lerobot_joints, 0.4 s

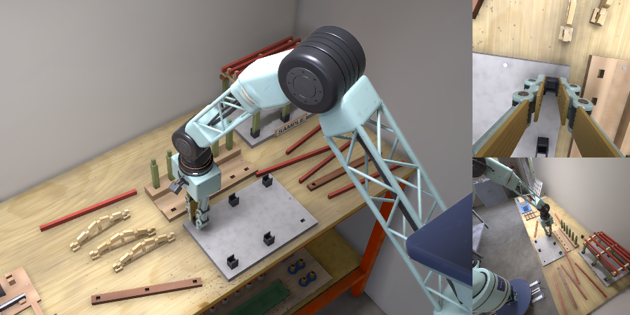R joints -17 40 106 0 34 107, 751 219 32, 0 0 -100, 100 0 0, 21. Torso joints 118. Base. Camera -61 730 1379, 52 -41 -75, -60 -80 3
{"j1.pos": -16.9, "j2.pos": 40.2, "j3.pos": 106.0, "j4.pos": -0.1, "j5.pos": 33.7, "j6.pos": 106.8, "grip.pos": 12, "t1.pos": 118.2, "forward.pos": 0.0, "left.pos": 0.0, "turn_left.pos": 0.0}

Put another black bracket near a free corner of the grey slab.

{"j1.pos": -16.9, "j2.pos": 40.3, "j3.pos": 106.0, "j4.pos": -0.1, "j5.pos": 33.5, "j6.pos": 106.8, "grip.pos": 20, "t1.pos": 118.0, "forward.pos": 0.1, "left.pos": 0.0, "turn_left.pos": 0.0}
